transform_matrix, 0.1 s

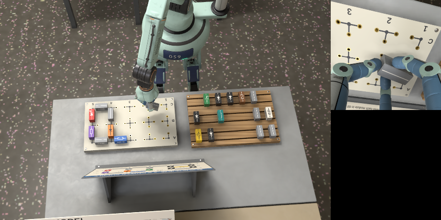R 364 -156 895, 0 2 -100, 31 95 1, 21, tips 0 -16 145, 18 10 146, -17 9 146. Base. Camera 1230 -128 2478, -46 2 -89, 7 100 -1
matrix: -0.949 0.314 -0.004 0.364 0.314 0.949 0.015 -0.156 0.008 0.013 -1.000 0.895; gripper: 0.021; thumb: 0.000 -0.016 0.145; index: 0.018 0.010 0.146; middle: -0.017 0.009 0.146
base: 0.000 0.000 0.000

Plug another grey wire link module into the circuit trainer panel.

matrix: -0.990 0.141 -0.002 0.349 0.141 0.990 0.006 -0.216 0.003 0.006 -1.000 0.895; gripper: 0.007; thumb: 0.000 -0.013 0.144; index: 0.006 0.007 0.141; middle: -0.004 0.005 0.140
